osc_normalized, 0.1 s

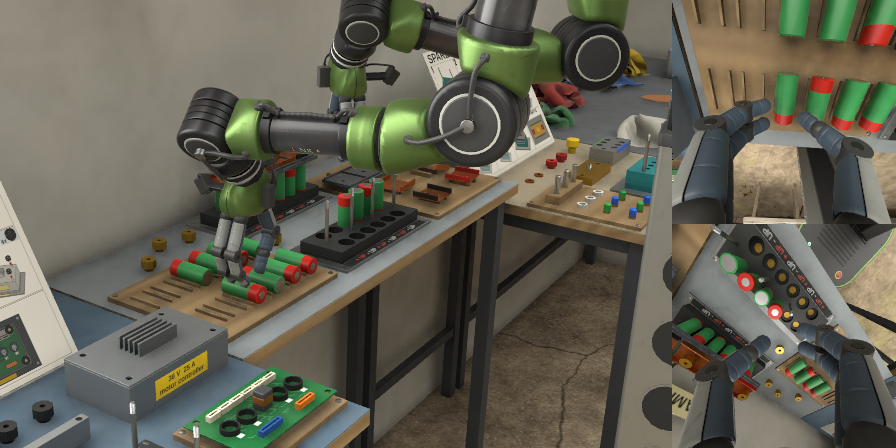R 430 -99 1015, 1 -1 -100, -69 73 -1, 29, tips 0 -24 146, 12 23 146, -12 23 146. L 456 173 906, 0 0 -100, -17 -99 0, 30, tips 0 24 145, 12 -23 146, -12 -23 147. Base. Camera -150 1258 1463, 37 -85 -37, -91 -41 2

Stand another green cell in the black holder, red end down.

[0.000, 0.000, 0.000, 0.000, 0.000, 0.000, 0.53, 0.000, 0.000, 0.000, 0.000, 0.000, 0.000, 0.000, 0.000, 0.000, 0.000, -0.002, -0.034, 0.000, 0.000, 0.000, 0.53, 0.000, 0.000, 0.000, 0.000, 0.000, 0.000, 0.000, 0.000, 0.000, 0.000, 0.000, 0.000]
